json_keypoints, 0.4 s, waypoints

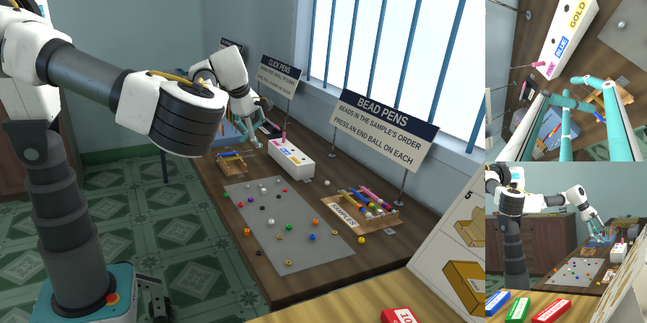R 596 54 76, 37 32 -87, -89 -13 -43, 46, tips 0 53 154, 15 9 200, -15 9 199. Base. Camera 332 -883 506, 19 87 -46, 98 -22 0
{"arm": {"points": [550.8, 15.8, 180.9, 625.1, 58.1, 90.5, 566.0, 49.5, 62.0], "thumb": [0.0, 53.4, 154.0], "index": [15.4, 8.6, 199.5], "middle": [-15.2, 8.7, 199.5]}, "base": [0.0, 0.0, 0.000]}

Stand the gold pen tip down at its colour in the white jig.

{"arm": {"points": [573.1, -11.8, 183.5, 586.4, 41.8, 72.0, 522.7, 25.3, 75.9], "thumb": [0.0, 53.3, 154.6], "index": [14.8, 8.4, 198.9], "middle": [-14.8, 8.4, 199.1]}, "base": [0.1, 0.0, 0.000]}
